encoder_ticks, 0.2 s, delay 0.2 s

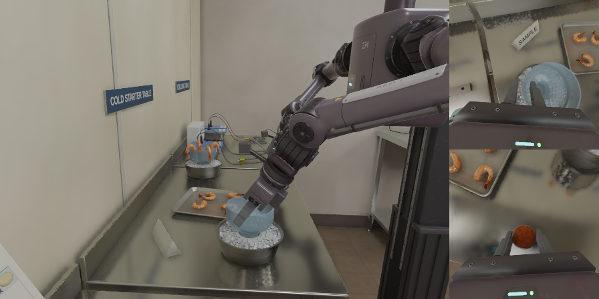R joints 2 82 -48 128 -25 -34 -96, 347 -257 45, 40 14 -91, 34 -94 0, 47. L joints 55 81 -83 125 -35 -28 -83, 447 250 119, 50 -18 -84, -33 -94 1, 24. Torso joints 891. Base. Camera 453 862 435, 6 -97 -25, -100 -6 2
2066,2985,1503,3509,1767,1656,956,47,2673,2965,1101,3473,1652,1729,1099,24,891,0,0,2048

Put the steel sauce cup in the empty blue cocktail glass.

2164,2918,1572,3544,1575,1696,1085,42,2707,2979,1136,3497,1577,1752,1147,24,891,0,0,2048
